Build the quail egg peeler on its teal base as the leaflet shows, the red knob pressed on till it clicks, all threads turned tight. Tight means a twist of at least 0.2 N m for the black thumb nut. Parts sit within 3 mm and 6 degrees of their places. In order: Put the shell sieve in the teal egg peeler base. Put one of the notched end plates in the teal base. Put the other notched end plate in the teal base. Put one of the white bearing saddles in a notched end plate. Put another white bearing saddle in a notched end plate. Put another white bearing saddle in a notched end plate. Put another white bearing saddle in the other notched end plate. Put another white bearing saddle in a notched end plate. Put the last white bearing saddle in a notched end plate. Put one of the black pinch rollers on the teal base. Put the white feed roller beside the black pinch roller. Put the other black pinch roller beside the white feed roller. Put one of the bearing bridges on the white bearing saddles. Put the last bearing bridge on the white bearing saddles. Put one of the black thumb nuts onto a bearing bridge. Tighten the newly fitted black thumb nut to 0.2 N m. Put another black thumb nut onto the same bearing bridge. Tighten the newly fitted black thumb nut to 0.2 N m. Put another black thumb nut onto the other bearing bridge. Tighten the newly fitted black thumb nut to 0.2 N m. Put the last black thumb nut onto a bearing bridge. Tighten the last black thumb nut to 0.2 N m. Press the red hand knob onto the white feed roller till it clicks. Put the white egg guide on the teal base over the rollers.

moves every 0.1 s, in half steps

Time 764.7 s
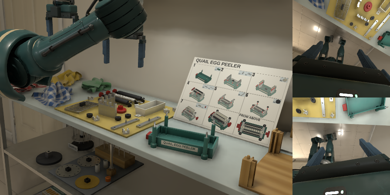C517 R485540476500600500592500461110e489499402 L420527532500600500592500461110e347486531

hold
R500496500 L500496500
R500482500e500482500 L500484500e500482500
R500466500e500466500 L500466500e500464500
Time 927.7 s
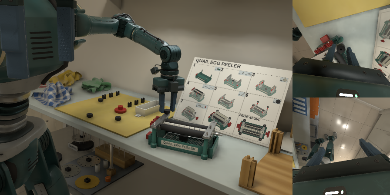C517 R473517340500600500485500401110e402476317 L524588511500600500592500540035e474513563

L500500500500592500500e502496499
L500500500502610499500
L502498499501610497500
L500498500499612498500
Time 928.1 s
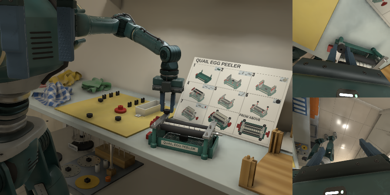C517 R473517340500600500485500401110e402476317 L524588511500600500592500461026e474513563

L500498500500612500500e502496499
L500498500500610500500
L500498500502610499500
L500498500502610499500e502498499
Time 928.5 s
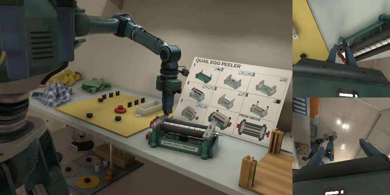C517 R473517340500600500485500401110e402476317 L524588510500600500533500406026e474512563

L500498500502612499500
L500498500502610499500
L500498500502612499500e501494502
L500498500502612499500
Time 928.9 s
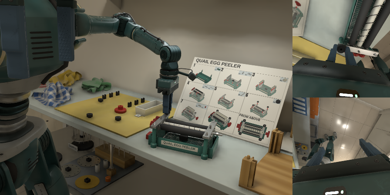C517 R473517340500600500485500401110e402476317 L524588510500600499463499407026e474512563

L501498502502612499500
L501498502502610499500
L501498502502610499500e502494499
L501498502501610497500
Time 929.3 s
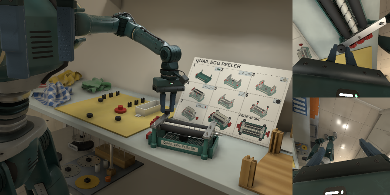C517 R473517340500600500485500401110e402475317 L524588510499600499403499475026e474512563

L501498502501610497500
L501498502501610497500
L501498502501612497500e501496502
L501498502501612497500
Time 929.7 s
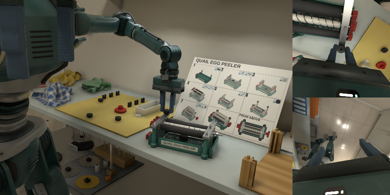C517 R473517340500600500485500401110e402475317 L523588510499600499416500555026e475511563

L501498502501610497500
L501498502501610497500
Re501500502 L503498501501612497500e500494500
L503498501499610498500
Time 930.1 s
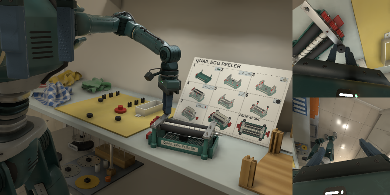C517 R472517340500600500485500401110e402475317 L523588510500600500483500599026e475511563

L503498501499610498500
L503498501499610498500
L503498501501602497500e500496500
L503498501502564499500
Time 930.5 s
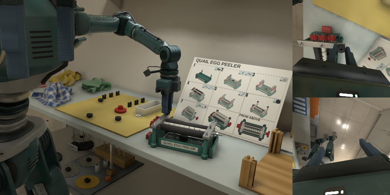C517 R473517340500600500485500401110e402475317 L523588510500600500556500583026e474511563

L502498499500524500500
hold
hold
L502498499499454498510
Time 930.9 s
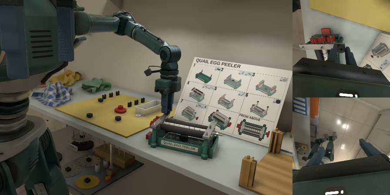C517 R473517340500600500485500401110e402475317 L523588510500600500557500582026e475511563

L502498499499410498509
Re501500502 L500498500500394500500e500498500
L498500501498394501500
L500500500498394501500
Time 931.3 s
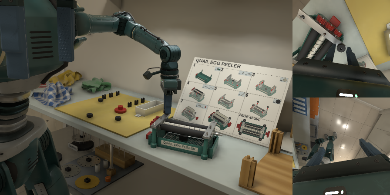C517 R473517340500600500485500401110e402475317 L524588511501600499482501598035e474511563

L500500500500394500500
L500500500501394502500e504498499
L499500498498394501500
L500500500498394501500
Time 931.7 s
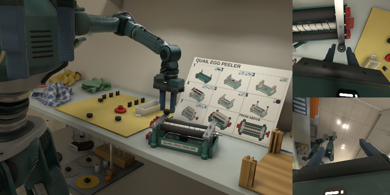C517 R473517340500600500485500401110e402475317 L524588510500600499417501556035e474511563

L498502501500394500500e503500501
L500500500500394500500
L500498500500394500500
L498500501498394501500
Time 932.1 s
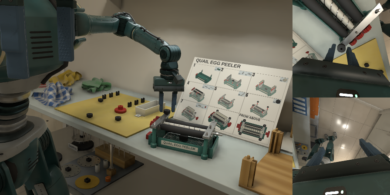C517 R473517340500600500485500401110e402475317 L524588511500600500402500480035e474512563

L500500500498394501500e502498499
L500500500498394501500
L502500499500392500500
L500502500500394500500
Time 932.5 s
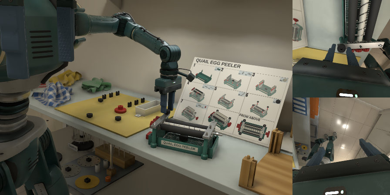C517 R473517340500600500485500401110e402475317 L524588511500600500446500416035e474512563

L500500500498394501500e502498499
L500500500498394501500
L500500500500394500500
L500500500500394500500
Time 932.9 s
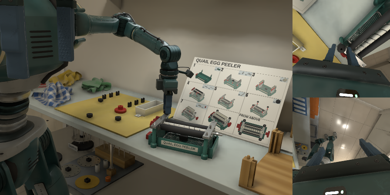C517 R473517340500600500485500401110e402475317 L524588511500600500512500401035e474512563

L500500500498394501500e503496501
L500500500498394501500
L500498500500394500500
L498500501500394500500
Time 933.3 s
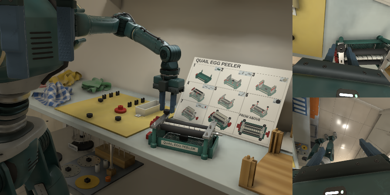C517 R473517340500600500485500401110e402475317 L524588511500600500585500447035e474512563

L500502500498402501500
L500500500498438501500
L500502500500476500500
hold
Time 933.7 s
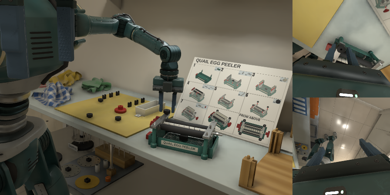C517 R473517340500600500485500401110e402475317 L524588511500600500599500483035e474513563

hold
hold
L500500500500546500465e502494499
L500500500500592500500
L500498500502608499500
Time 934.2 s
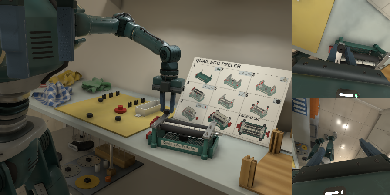C517 R473517340500600500485500401110e402475317 L524588511500600500587500451026e474512563

L500500500502610499500
L500500500500612500500e502496499
L500500500500612500500
L500500500502610499500
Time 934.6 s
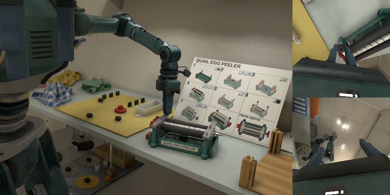C517 R473517340500600500485500401110e402475317 L524588510500600499523499403025e474512563

L500498500502610499500
L500498500502608499500e502496499
L500498500502610499500
L501498502502612499500
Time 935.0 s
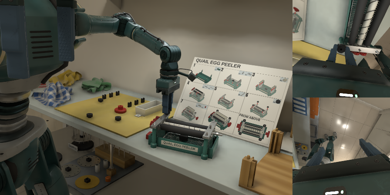C517 R473517340500600500485500401110e402475317 L524588510500600499445499417025e474512563

L501498502502610499500e502496499
L501498502502608499500
L501498502502610499500
L501498502501612497500
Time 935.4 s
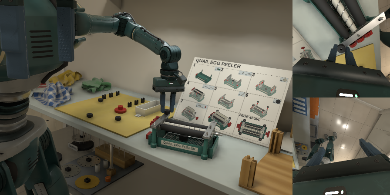C517 R473517340500600500485500401110e402475317 L524588510500600499401500484025e474512563

L501498502501610497500e501494502
L501498502501610497500
L501498502501610497500
L501498502502612499500
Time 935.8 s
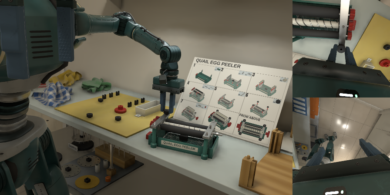C517 R473517340500600500485500401110e402475317 L523588510500600500420500560025e474511563

L501498502502606499500
L500498500500568500500
L498500501500526500500e501494502
hold
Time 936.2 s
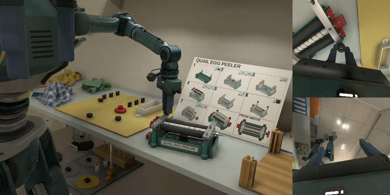C517 R473517340500600500485500401110e402475317 L524588511500600500460500591025e475511563

hold
L498500501500528500500
L498500501500558500500
L500500500500570500500
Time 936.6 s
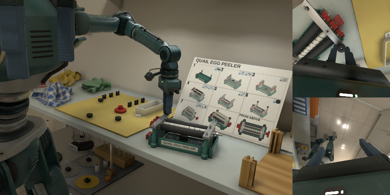C517 R473517340500600500485500401110e402475317 L524588510500600500479500598024e474511563

L498500501500568500500
L498500501500544500500
hold
hold
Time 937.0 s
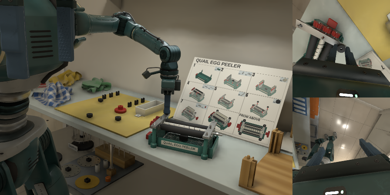C517 R473517340500600500485500401110e402475317 L523588510500600499510501600026e474511563

L501500502500504500510
hold
hold
hold
hold
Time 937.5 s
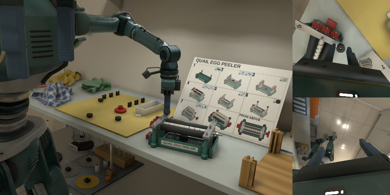C517 R473517340500600500485500401110e402475317 L524588511500600499511501599036e474511563

hold
L500474500500498500503
L496452501500492500500
L478454511500468500500
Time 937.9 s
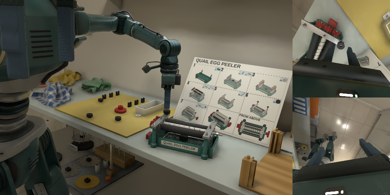C517 R473517340500600500485500401110e402475317 L523582511501600499506501600039e473510564

L458472521500442500500
L448496527500428500500
L446514529501424502500
L446524529501424502500
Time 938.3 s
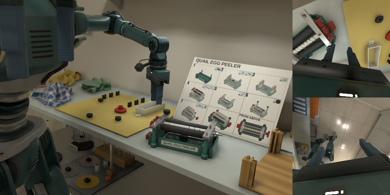C517 R472517340500600500485500401110e402475317 L512582517500600500454500589039e462511569

L446524527500424500500
L444524528500424500500
L444524530501422502500
L446524529501422502500
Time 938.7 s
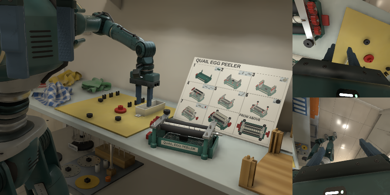C517 R472517340500600500485500401110e402475317 L500587523500600501413500549039e450512573

L448522527500424500500e439508513
Re501502502 L446522527500422500500e432512511
L446522527498424501500
L448522527498424501500
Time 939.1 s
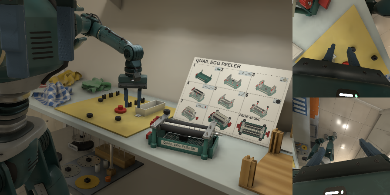C517 R472517340500600500485500401110e402475317 L488592529500600500400500494039e436514576

L444526528501424502500
L444524528500424500500
L448522529500426500500
L462524520500444500500e454506493
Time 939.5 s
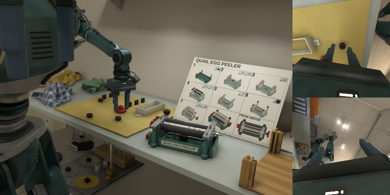C517 R472517340500600500485500401110e402475317 L477597535500600500418500442039e422513575

L476524512500466500500e478504496
L489514505500484500500e493500498
L497504503e499502498
hold
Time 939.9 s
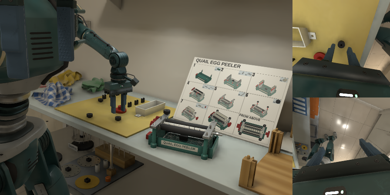C517 R473517340500600500485500401110e402475317 L475599536500600500425500434039e418514575

hold
hold
L500518500
L500534500501498502500
L500534500e537494503
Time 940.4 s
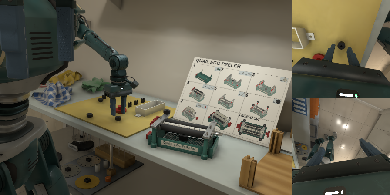C517 R472517340500600500485500401110e402475317 L475603536499600500425499433039e421514575

L500526500500500500500e526492502
L499514498e513494502
hold
L500500500
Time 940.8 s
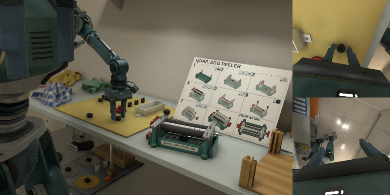C517 R473517340500600500485500401110e402475317 L475607535499600500425499433039e425513576

hold
hold
L500500500500500500461
hold
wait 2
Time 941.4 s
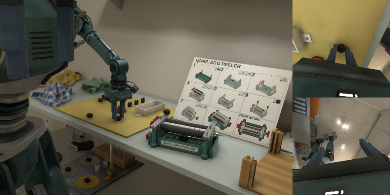C517 R473517340500600500485500401110e402475317 L475607535499600500425499433026e425513576

hold
hold
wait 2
L509480495500490500500
L524462490500476500500
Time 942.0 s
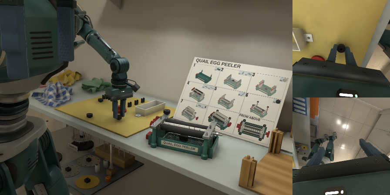C517 R473517340500600500485500401110e402475317 L476604535499600500429499429025e425513576

L548460481500456500500
L568466470500436500500
L577470464500426500500
L574472460499424498500
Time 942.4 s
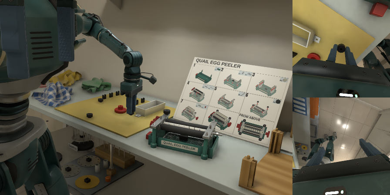C517 R473517340500600500485500401110e402475317 L490596528499600500469500405025e437514576

L567470458499426498500
L561470454499424498500
L556470449499424498500
L548470445498424501500e573488479
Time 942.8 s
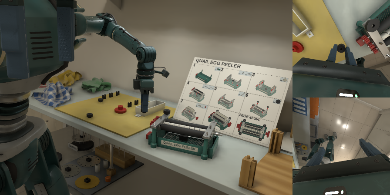C517 R473517340500600500485500401110e402475317 L503590518500600500525500403025e454513572

L540470440498424501500e572486476
L532470436499424498500e566484469
L527470431499424498500e567486465
L519472427498426501500e565486461
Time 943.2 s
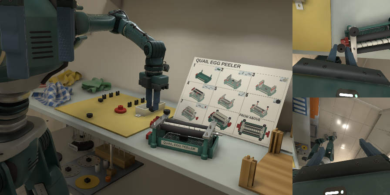C517 R473517340500600500485500401110e402475317 L510583504500600500573500432025e469509566

L514472422498424501500e564486457
L508470418500424500500e563486453
L504472417500426500500e563486447
L502478424498432501500e552488452
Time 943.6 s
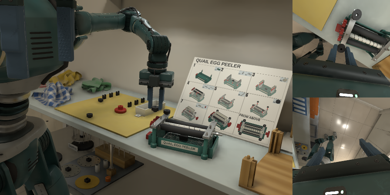C517 R473516340500600500485500401110e402475317 L512577487500600500598500480025e483506556

L501498449497456499500
L502514479499480498500
L501512496
L500506500
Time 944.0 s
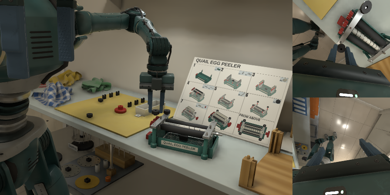C517 R473517340500600500485500401110e402475317 L512579482501600500600499495025e488506551

L500502500500500500500
L500500500
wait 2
L497510499499498503500
L497522499
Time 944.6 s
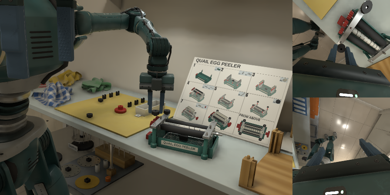C517 R472517340500600500485500401110e402475317 L512580482500600500600500496025e488507551

L497526499501500502500
L499524498
L500520500
L501516502
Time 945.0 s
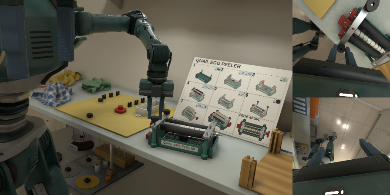C517 R473517340500600500485500401110e402475317 L511585481499600500600501496025e489509550

L500514500
L500516500
hold
hold
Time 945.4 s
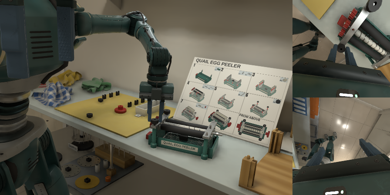C517 R472517340500600500485500401110e402475317 L512587482499600500600501496025e489510549

hold
L497504499498546501500
L497504499498590501500e500494500
L497504499500608500500
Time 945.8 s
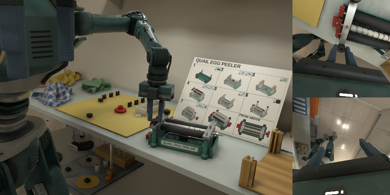C517 R473517340500600500485500401110e402475317 L512587482499600500589501455025e489509550

L497504499500610500500
Re501500502 L497504499498610501500e501496497
L497504499498612501500
L497504499500612500500
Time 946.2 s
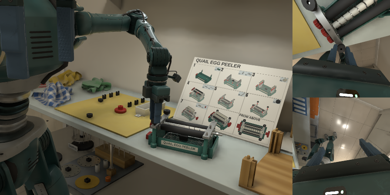C517 R472517340500600500485500401110e402475317 L512587482499600500529500404025e490508549

L497504499500612500500e503496495
L497504499498612501500
L497504499498612501500
L497504499498612501500e503494495
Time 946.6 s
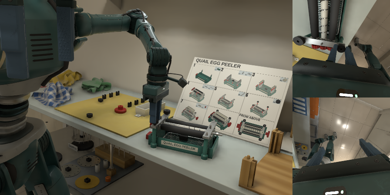C517 R472517340500600500485500401110e402476318 L512587482499600500449500414025e490508549

L497504499500610500500
L497504499500610500500
L497504499498612501500
L497504499498612501500e503494495
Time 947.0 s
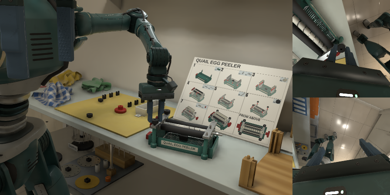C517 R472517340500600500485500401110e402476317 L512587482500600500402499478025e490507549

L497504499500612500500
L497504499500612500500
L497504499500612500500
L497504499500612500500e503496495
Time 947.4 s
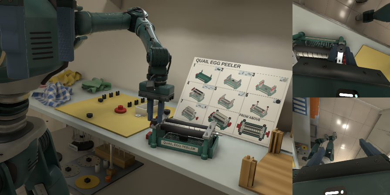C517 R473517340500600500485500401110e402475317 L512587482499600500418499557025e490506548

L497504499500610500500
L497504499498610501500
L497504499498612501500e501498497
L499504498498612501500
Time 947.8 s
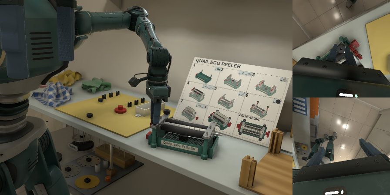C517 R473517340500600500485500401110e402475317 L512587482499600500485500599025e490505548

L499504498500610500500
L499504498498612501500e501496497
L499504498498610501500
L497502499498612501500
